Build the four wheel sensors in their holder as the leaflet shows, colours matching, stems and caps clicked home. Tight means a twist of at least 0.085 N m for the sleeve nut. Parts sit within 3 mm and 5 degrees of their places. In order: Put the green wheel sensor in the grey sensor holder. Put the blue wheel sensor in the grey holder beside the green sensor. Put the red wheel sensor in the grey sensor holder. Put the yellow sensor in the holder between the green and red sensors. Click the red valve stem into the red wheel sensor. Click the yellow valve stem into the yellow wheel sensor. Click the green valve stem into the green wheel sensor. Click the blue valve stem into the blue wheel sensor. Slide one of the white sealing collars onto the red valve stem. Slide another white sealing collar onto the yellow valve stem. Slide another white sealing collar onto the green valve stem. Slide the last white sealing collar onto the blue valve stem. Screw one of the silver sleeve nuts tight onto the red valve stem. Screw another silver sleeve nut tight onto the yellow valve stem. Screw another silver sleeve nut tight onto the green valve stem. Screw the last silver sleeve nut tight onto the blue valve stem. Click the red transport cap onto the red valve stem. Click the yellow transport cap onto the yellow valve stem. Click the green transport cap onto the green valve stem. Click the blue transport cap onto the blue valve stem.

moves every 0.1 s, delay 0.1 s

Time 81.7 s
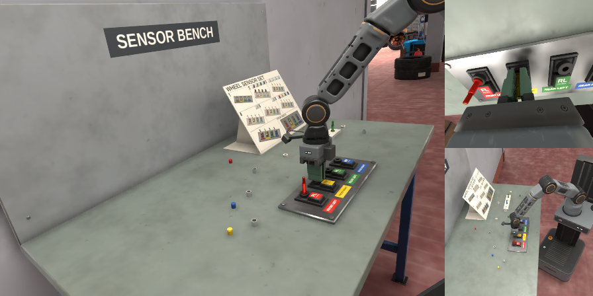C520 R554601439499600500564501576008e611490425

hold
hold
hold
hold
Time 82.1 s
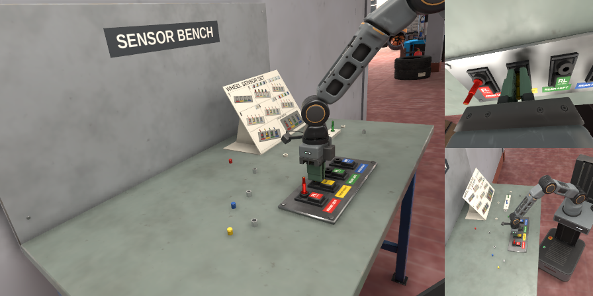C520 R554601439499600500564501576008e612490425

hold
R500500500500500500510
hold
hold
R501500500
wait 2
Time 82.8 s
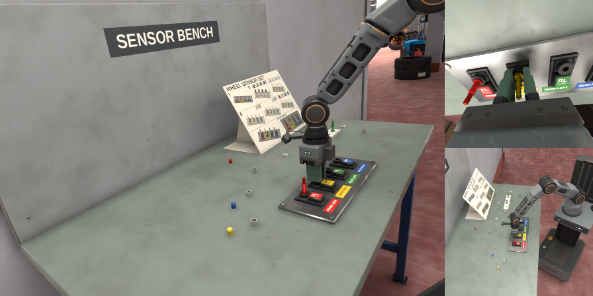C520 R554601439499600500564501576018e612490425

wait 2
R500496500
R500491500501500500509
R500478500
R501466502
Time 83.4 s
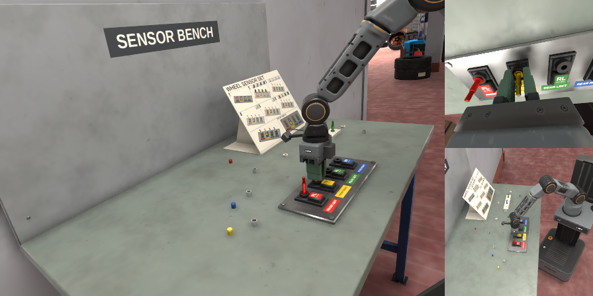C520 R554599439499600500564500576018e612489425

R505465511
R509472522
R514483535
R518493545
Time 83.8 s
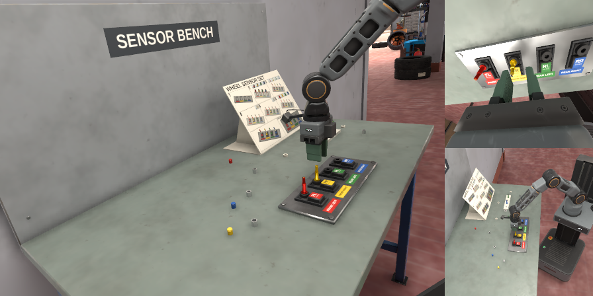C520 R557585444499600501564500576027e619480426

R519499550
R520500550
R521500550
R521500550
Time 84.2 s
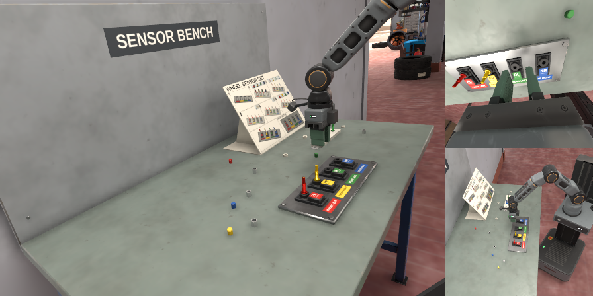C520 R565583462499600500564500576027e624479435

R520500551
R520500551
R521501550
R521500550
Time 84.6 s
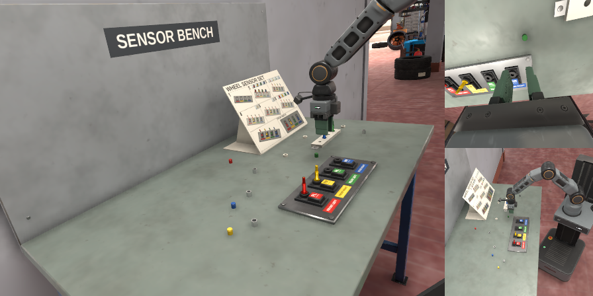C520 R576583487499600501564500576027e629481446

R520500550
R520501550
R521502551
R521503551
